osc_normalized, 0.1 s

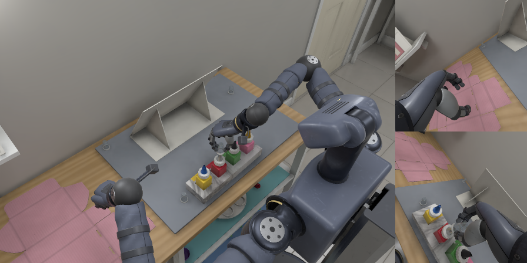R 423 20 1054, 0 0 -100, 89 46 0, 17, tips 15 31 124, 24 62 125, 6 63 125, -10 42 56, -22 42 51. L 442 441 1113, 0 0 -100, -99 -14 0, 48, tips 15 -15 125, 24 -78 126, 6 -78 125, -10 -41 66, -21 -39 59. Base. Camera -85 600 1985, 50 -45 -74, -67 -74 1

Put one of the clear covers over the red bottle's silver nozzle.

[0.001, -0.001, -0.041, -0.003, -0.014, 0.000, 0.96, 0.000, 0.000, 0.000, 0.000, 0.000, 0.000, 0.000, 0.000, 0.000, 0.000, 0.000, 0.000, 0.000, 0.000, 0.000, 0.000, 0.000, 0.000, 0.000, 0.000, 0.000, 0.01, 0.000, 0.000, 0.000, 0.000, 0.000, 0.000, 0.000, 0.000, 0.000, 0.000, 0.000, 0.000, 0.000, 0.000, 0.000, 0.000, 0.000, 0.000]
